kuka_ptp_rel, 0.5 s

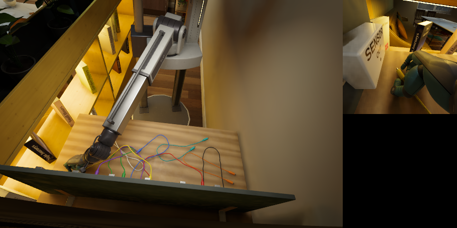R joints 30 73 280 -49 -54 125, 718 -522 -3, 44 -27 -86, -52 -86 0, 15, tips 17 24 104, 18 71 105, 6 37 86, -8 31 78, -18 32 70. Torso joints 705. Base. Camera 1011 -160 899, -57 15 -81, 12 99 9

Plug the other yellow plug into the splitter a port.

GRIP(5.9)
SET_thumb({thumb_x 0.2, thumb_y 5.6, thumb_z 0.0})
SET_index({index_x 1.0, index_y -6.4, index_z -0.9})
